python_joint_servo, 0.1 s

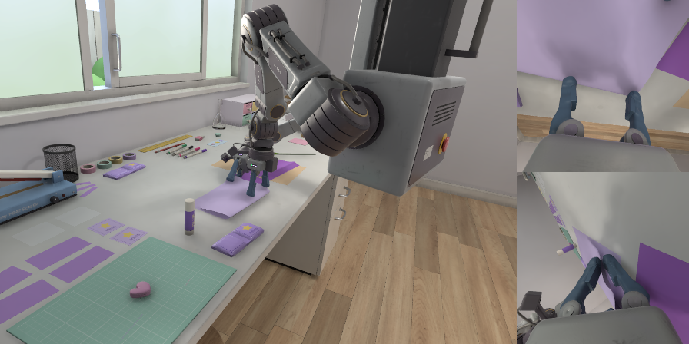R joints 81 10 58 53 4 -53 156, 449 37 18, -22 83 -52, 13 -50 -86, 1. L joints 128 -9 36 110 24 -20 32, 327 51 38, -1 0 -100, 18 -98 0, 72. Torso joints 457. Base. Camera -219 739 421, 58 -73 -36, -76 -65 9
right.servo_j([1.412, 0.168, 1.012, 0.917, 0.073, -0.930, 2.726])
right.gripper.move(0.001)
left.servo_j([2.234, -0.149, 0.623, 1.926, 0.422, -0.342, 0.553])
left.gripper.move(0.072)
torso.move(0.457)
base.move(0.000, 0.000, 0.000)

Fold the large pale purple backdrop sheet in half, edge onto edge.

right.servo_j([1.410, 0.168, 1.011, 0.918, 0.073, -0.929, 2.725])
right.gripper.move(0.000)
left.servo_j([2.159, -0.196, 0.612, 1.867, 0.418, -0.312, 0.563])
